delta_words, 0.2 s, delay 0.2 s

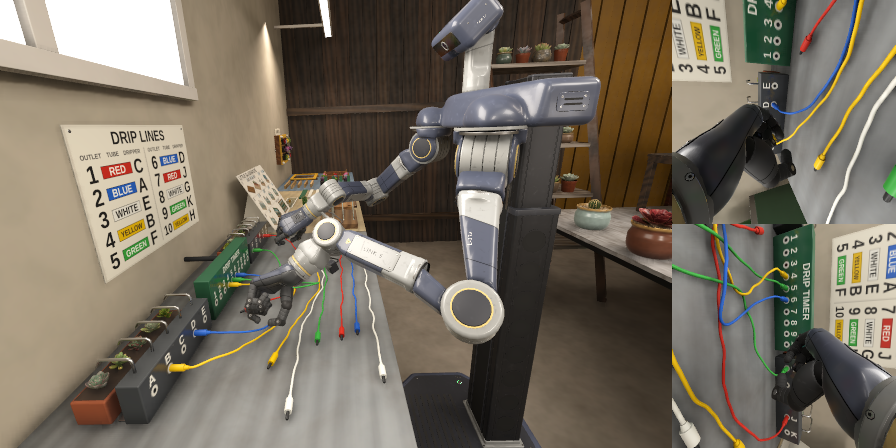R -182 373 1000, -39 78 49, -78 0 -62, 9, tips 18 30 106, 17 65 108, 7 43 74, -10 40 66, -21 39 59. L -170 394 562, -26 75 -61, 92 -1 -40, 9, tips 17 -30 106, 18 -64 108, 6 -43 74, -10 -40 66, -21 -39 59. Base. Camera 458, -1 30 95, 100 4 0

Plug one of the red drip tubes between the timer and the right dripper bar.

R right 52 down 2 away 32 tipaway 1 cw 13 tipleft 1t500500500i500500500m500501500r500500500l500500500 L left 36 up 3 away 75 cw 16 open 1t500501500i500501500m500500500r500500500l501500499 B500500500
